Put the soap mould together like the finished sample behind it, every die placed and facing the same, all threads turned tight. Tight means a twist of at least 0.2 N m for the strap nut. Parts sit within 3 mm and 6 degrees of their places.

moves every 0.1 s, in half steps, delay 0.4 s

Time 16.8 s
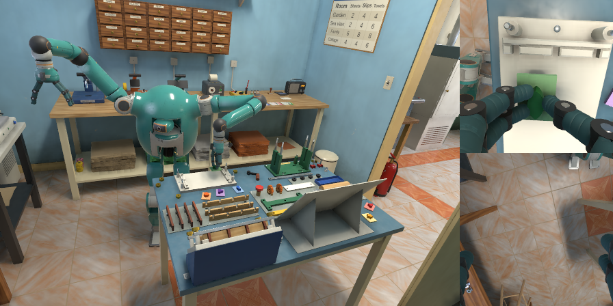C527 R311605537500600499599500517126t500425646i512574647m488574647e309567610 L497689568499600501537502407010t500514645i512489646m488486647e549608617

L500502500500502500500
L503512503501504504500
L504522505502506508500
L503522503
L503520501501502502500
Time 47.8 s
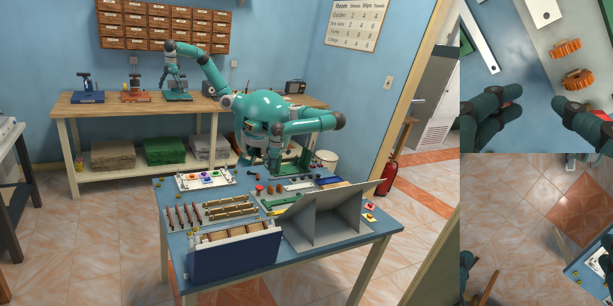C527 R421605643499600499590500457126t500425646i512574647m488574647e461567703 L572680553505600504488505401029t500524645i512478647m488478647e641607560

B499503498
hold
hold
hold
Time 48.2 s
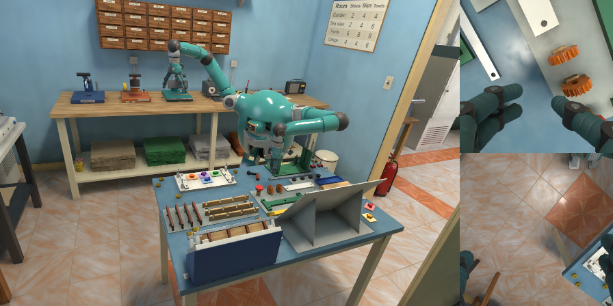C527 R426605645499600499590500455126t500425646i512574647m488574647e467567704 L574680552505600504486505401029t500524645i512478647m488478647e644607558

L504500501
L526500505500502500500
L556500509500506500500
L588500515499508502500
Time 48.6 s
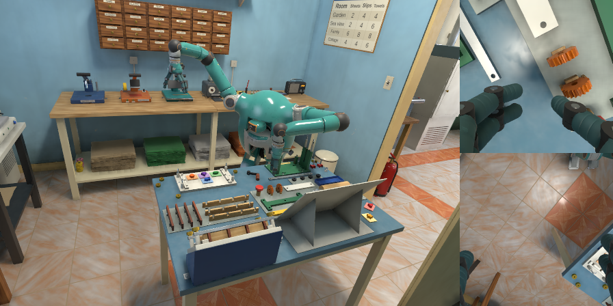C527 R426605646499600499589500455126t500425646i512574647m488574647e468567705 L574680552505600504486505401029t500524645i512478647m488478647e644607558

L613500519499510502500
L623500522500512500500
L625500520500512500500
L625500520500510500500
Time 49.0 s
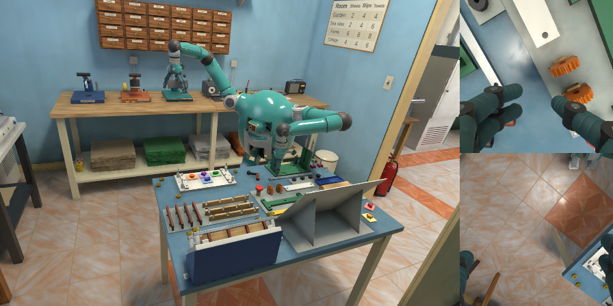C527 R426605646499600499589500455126t500425646i512574647m488574647e468567705 L583680554505600504483505402029t500524645i512478647m488478647e656607563

L626500521500510500500
L626500521500512500500
L626500518500512500500e562496621
L625500506500512500500e545500611
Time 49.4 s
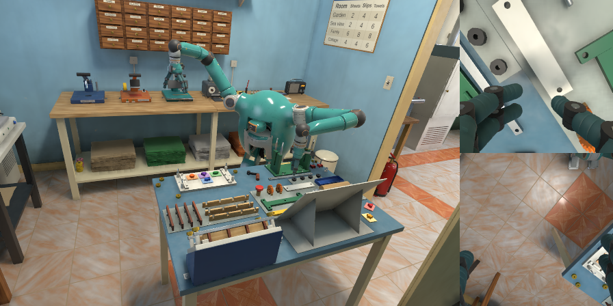C527 R426605646500600499589500455126t500425646i512574647m488574647e468567705 L610680558503600503475504403029t500524645i512478647m488478647e679605582

L621500488500512500500e529500589
L611500455500514500500e512500544
L596500427500514500500e500502500
L585500409500514500500e492502467
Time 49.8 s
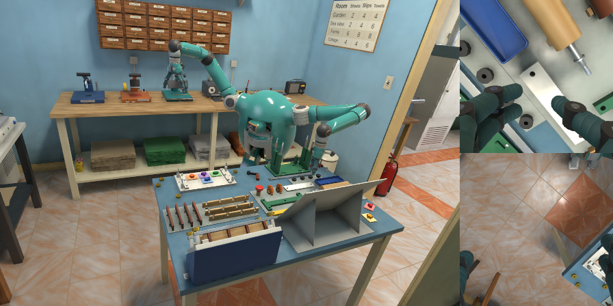C527 R426605646499600499589500455126t500425646i512574647m488574647e468567705 L637680563503600503467503406029t500524645i512478647m488478647e693604609

L575500399498512499500e485504446
L571500394498512499500
L572502396498512499500
L570498395498512499500
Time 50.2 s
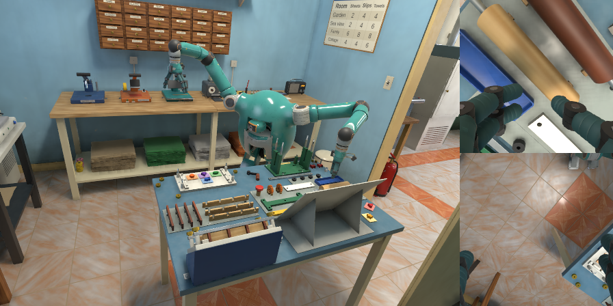C527 R426605646499600499589500455126t500425646i512574647m488574647e468567705 L658680554502600503459503409029t500524645i512478647m488478647e695604614

L569500397498514499500
L562502406497512500500
L555504419497510500500
L546516432498508499500
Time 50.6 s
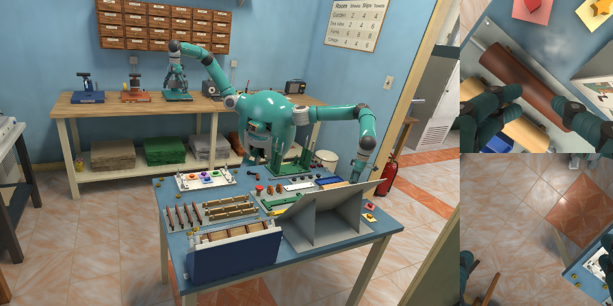C527 R426605646499600499589500455126t500425646i512574647m488574647e468567705 L677680529501600503450503413029t500524645i512478647m488478647e689605596

L530546450498506499500
L511568468498504499500e463534455
L491564481
L475544487
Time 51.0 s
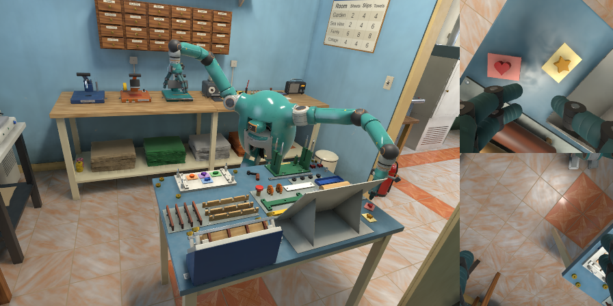C527 R426605646499600499589500455126t500425646i512574647m488574647e468567705 L691681510500600502443502418029t500524645i512478647m488478647e678610579

L465526487
L468510486
L480504493
hold
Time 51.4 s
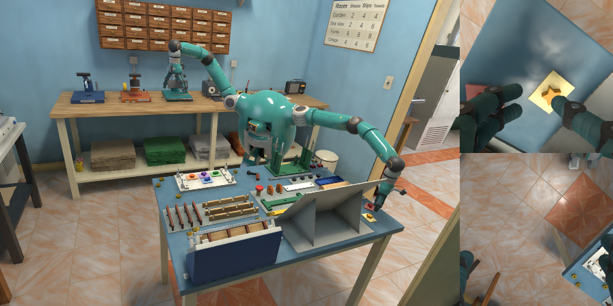C527 R426605646499600499589500455126t500425646i512574647m488574647e468567705 L693692503500600501441501419029t500524645i512478647m488478647e673616572

hold
L501514498
L501528498t500496500i500505500m500504500
L501528498m500505500
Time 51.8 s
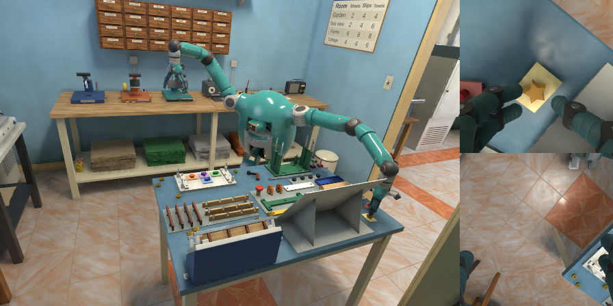C527 R426605646499600499589500455126t500425646i512574647m488574647e468567705 L687696501501600501441502419029t500524645i512478647m488478647e671617571

L500520500t500496500i500505500m500505500
L500510500t500496500i500506500m500505500
Lt500496500i500506500m500505500
Lt500498500i500506500m500505500
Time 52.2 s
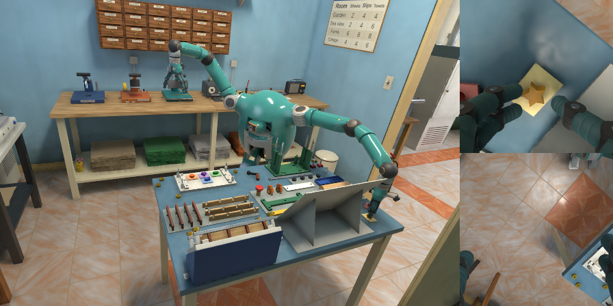C527 R426605646499600499589500455126t500425646i512574647m488574647e468567705 L687699501501600501441502419026t500522645i512480647m488479647e670619570

Li500502499m500502499
Lt500493497i500505497m500505498
Lt500487495i500508496m500508496
Lt500486494i500510496m500509496
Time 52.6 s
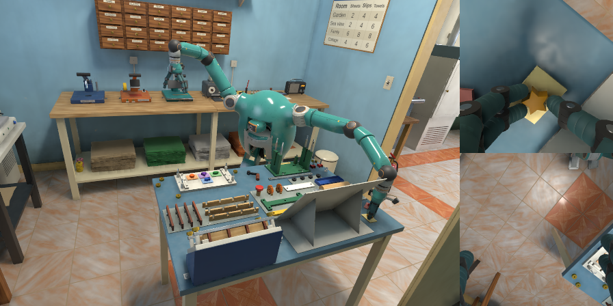C527 R426605646499600499589500455126t500425646i512574647m488574647e468567705 L687701501501600501441501419018t500519646i512485647m488484647e670620569

Lt500487495
Lm500509497
hold
L500496500
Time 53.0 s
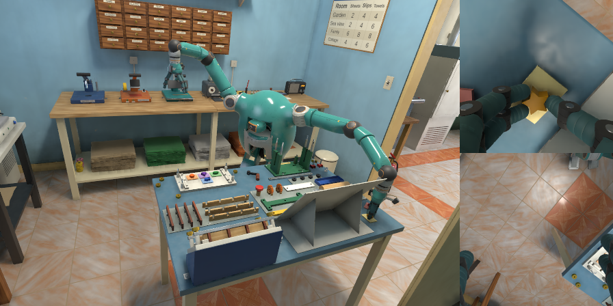C527 R426605646499600499589500455126t500425646i512574647m488574647e468567705 L687701501501600501441501419016t500518645i512486646m488485646e670620569

L500482500
L503466502
L518468509
L535478513
L535472513
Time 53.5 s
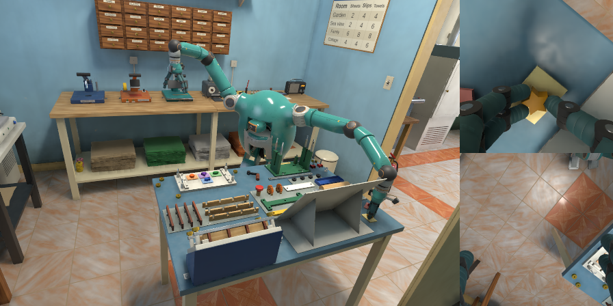C527 R426605646499600499589500455126t500425646i512574647m488574647e468567705 L687701501501600501441501419015t500518645i512486646m488485646e670620569

L524456511
L514426505
L504406501
L500418500
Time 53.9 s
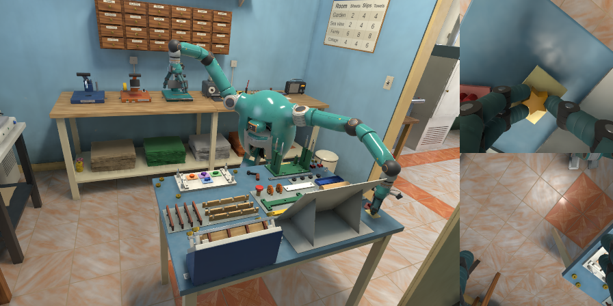C527 R426605646499600499589500455126t500425646i512574647m488574647e468567705 L692694503501600501441501419015t500518645i512486646m488485646e673617572

L499444502
L500472500
hold
hold
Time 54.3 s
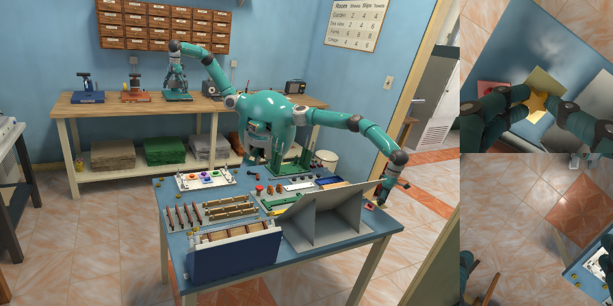C527 R426605646499600499589500455126t500425646i512574647m488574647e468567705 L695677504501600501441501419015t500518645i512486646m488485646e674611575

hold
hold
B499501500
B498505501
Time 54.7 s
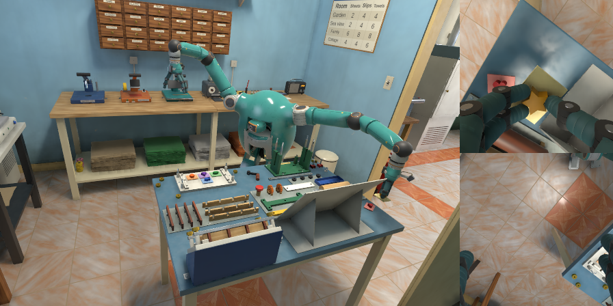C527 R426605646499600499589500455126t500425646i512574647m488574647e468567705 L695672504501600501441501419015t500518645i512486646m488485646e674610575

B498507501
B498505500
hold
hold
hold
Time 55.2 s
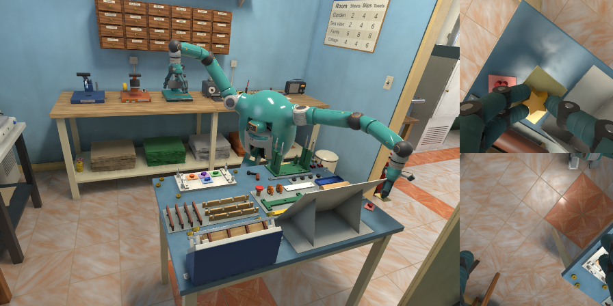C527 R427605645500600499590500455126t500425646i512574647m488574647e469567704 L696672504501600501441501419015t500518645i512486646m488485646e675610575

hold
hold
hold
hold
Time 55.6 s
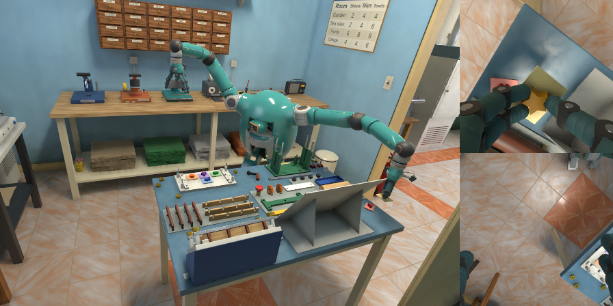C527 R428605646500600499589500455126t500425646i512574647m488574647e470567704 L697672504501600501441501419015t500518645i512486646m488485646e676610575

L478500516500494500500
L456500532500488500500
L439498549500482500500
L423498560499478502500
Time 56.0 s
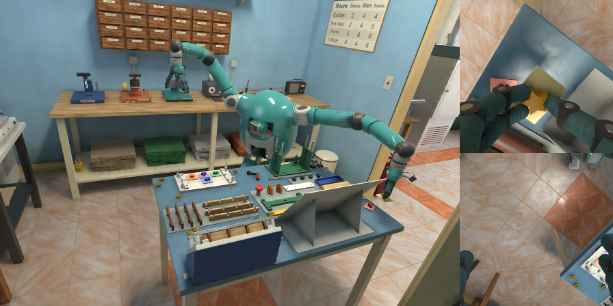C527 R428605645499600499590500455126t500425646i512574647m488574647e470567704 L697672504501600501441501419015t500518645i512486646m488485646e676610575

L411500566499476502500
L402500572502474501500
L400500575502474501500
L398500577502474501500
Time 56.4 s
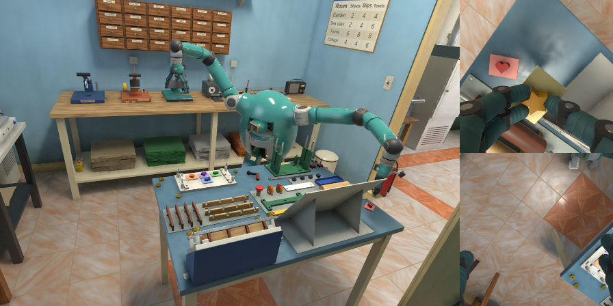C527 R428605645499600499590500455126t500425646i512574647m488574647e470567704 L686672512501600501450501413015t500518645i512486646m488485646e683607584

L398500577502472501500
L398500576503472502500e508504513
L398502577502472504500
L398502577500472503500
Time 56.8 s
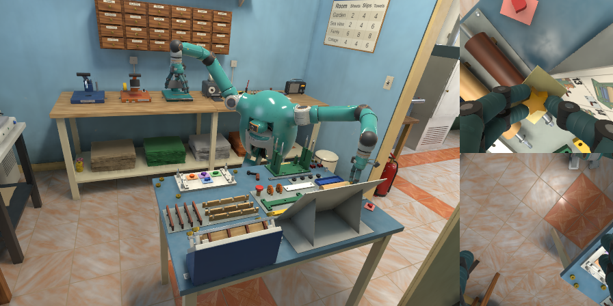C527 R428605645499600499589500455126t500425646i512574647m488574647e470567704 L665672528501600500468501405015t500518645i512486646m488485646e690604596

L398500577502472501500
L398500576503472502500
L398500574503472502500
L396500570502472501500
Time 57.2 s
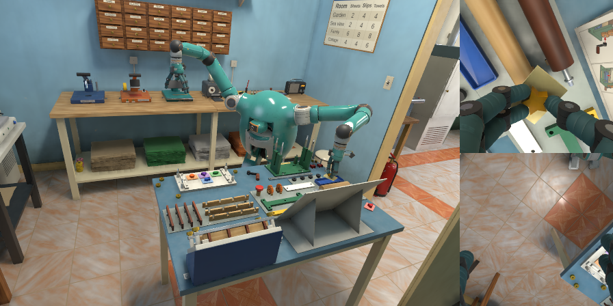C527 R428605645499600499589500455126t500425646i512574647m488574647e470567704 L643672545501600500488500401015t500518645i512486646m488485646e692604599

L389500555502472501500
L383500537502470501500e417494404
L376500515503470502500e396488403
L375500497502472501500e384494409
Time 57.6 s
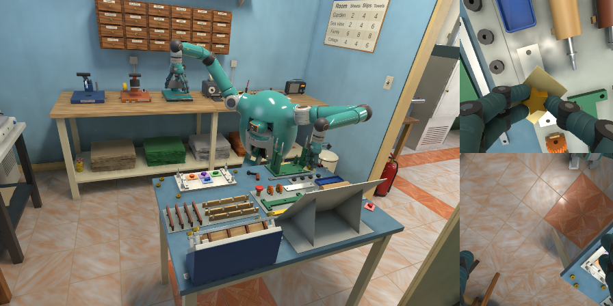C527 R428605645499600499589500455126t500425646i512574647m488574647e470567704 L621672561501600500509500400015t500518645i512486646m488485646e689604593

L376502490502472501500e381500422
L375500487502472501500e379496438
L376500485500472503500
L376498485499472502500
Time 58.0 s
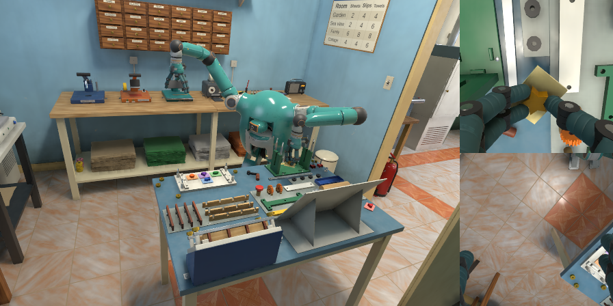C527 R428605645499600500589500455126t500425646i512574647m488574647e470567704 L595672567500600501530501405015t500518645i512486646m488485646e671602573

L378500487500474500500
L375500487500474500500
L375500487499472502500
L376500485499472502500
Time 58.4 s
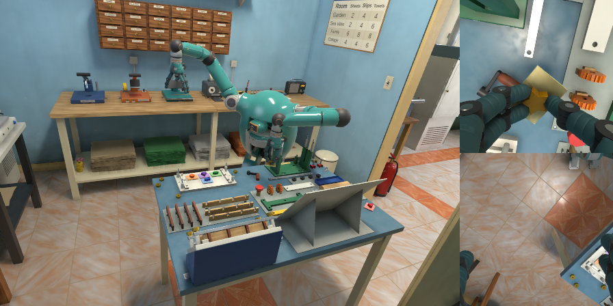C527 R428605645499600499590500455126t500425646i512574647m488574647e470567704 L567672564500600502550501413015t500518645i512486646m488485646e644602559

L378500487499474502500e385506517
L378500487499474502500e385508527
L384508486499474502500e388518534
L392520485499476502500
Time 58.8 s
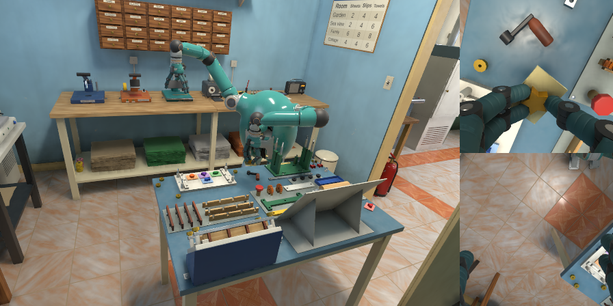C527 R428605645499600500589500455126t500425646i512574647m488574647e470567704 L536672560501600502569501427015t500518645i512486646m488485646e610604555

L417536488499482502500
L449550492499490502500
L475560494499494502500
L488564496
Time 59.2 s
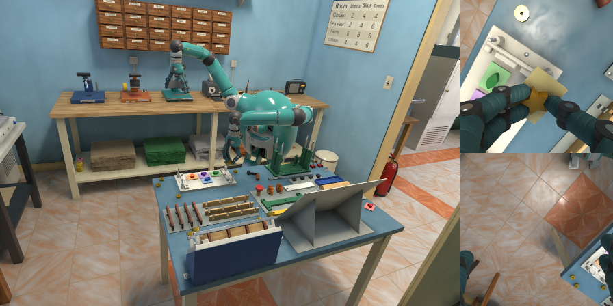C527 R428605645499600499589500455126t500425646i512574647m488574647e470567704 L510674558500600502582501442015t500518645i512486646m488485646e584608563

L497560498
L498552499
L500534500
hold
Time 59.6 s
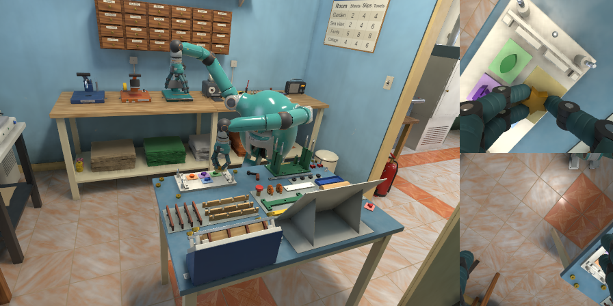C527 R428605645499600499590500455126t500425646i512574647m488574647e470567704 L503687557500600502585501447015t500518645i512486646m488485646e576617567

hold
hold
L501506496499500502500
L502514494
